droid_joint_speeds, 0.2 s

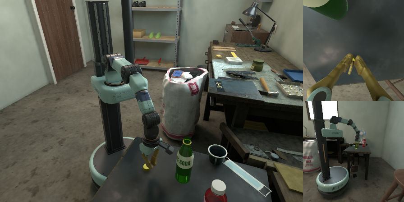R joints 2 78 56 0 45 -16, 445 -14 557, 1 0 -100, 24 -97 0, 6. Torso joints 527. Camera 918 -297 1167, -75 45 -49, 51 86 0

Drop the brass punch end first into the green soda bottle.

[0.02, -0.20, 0.41, 0.03, -0.74, 0.04, 0.96, 0.000]
